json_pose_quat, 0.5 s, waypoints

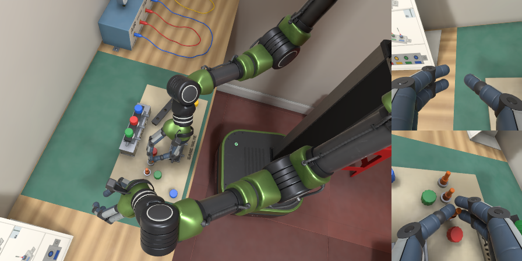R 576 205 69, 57 54 -62, 82 -30 49, 1, tips 0 -11 145, 12 6 146, -12 9 147. L 679 366 161, 73 -2 -68, -21 -95 -21, 20, tips 0 19 145, 12 -19 146, -12 -18 146. Camera 519 484 880, -8 -42 -90, -99 -6 11
{"right": {"position": [0.576, 0.205, 0.069], "rotation": [0.020, -0.680, -0.592, -0.433], "gripper": 0.001, "thumb": [0.000, -0.011, 0.145], "index": [0.012, 0.006, 0.146], "middle": [-0.012, 0.009, 0.147]}, "left": {"position": [0.679, 0.366, 0.161], "rotation": [0.052, -0.905, 0.141, -0.398], "gripper": 0.020, "thumb": [0.000, 0.019, 0.145], "index": [0.012, -0.019, 0.146], "middle": [-0.012, -0.018, 0.146]}}

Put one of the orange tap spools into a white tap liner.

{"right": {"position": [0.506, 0.173, 0.089], "rotation": [0.009, -0.659, -0.609, -0.442], "thumb": [0.000, -0.008, 0.145], "index": [0.012, 0.005, 0.146], "middle": [-0.012, 0.006, 0.146]}, "left": {"position": [0.678, 0.366, 0.161], "rotation": [0.052, -0.904, 0.144, -0.398], "index": [0.012, -0.018, 0.146]}}
